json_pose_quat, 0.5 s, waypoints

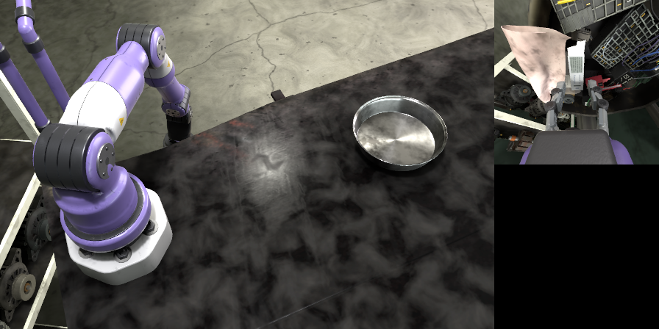R 123 243 663, -20 -10 -97, 44 -90 0, 37. Camera 81 -385 1545, 19 56 -81, 92 -39 -6
{"arm": {"position": [0.123, 0.243, 0.663], "rotation": [0.026, 0.968, 0.225, -0.110], "gripper": 0.037}}

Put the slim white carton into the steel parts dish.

{"arm": {"position": [0.123, 0.243, 0.632], "rotation": [0.022, 0.970, 0.216, -0.107], "gripper": 0.019}}
